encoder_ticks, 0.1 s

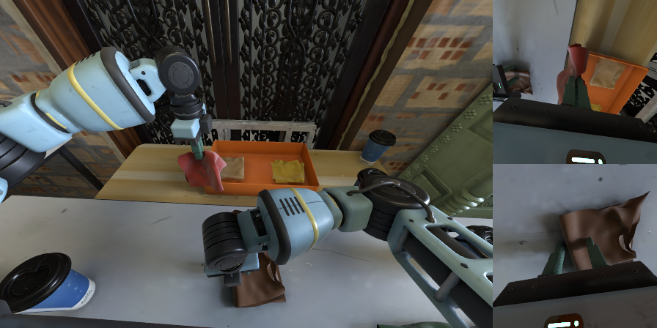R joints 102 5 -96 113 72 -93 100, 315 35 17, 0 -6 -100, 16 -99 6, 42. L joints 123 31 -80 92 92 -101 151, 545 152 212, 0 1 -100, 100 1 0, 2. Torso joints 360. Base. Head 3 45. Camera 212 4 514, 71 4 -71, 5 -100 0
3213,2106,953,3336,2865,985,3188,42,3449,2404,1134,3092,3098,895,3770,2,360,0,0,2048,2083,2561

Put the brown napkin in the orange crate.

3211,2107,948,3335,2860,990,3188,42,3449,2404,1134,3092,3099,895,3770,0,360,0,0,2048,2083,2561
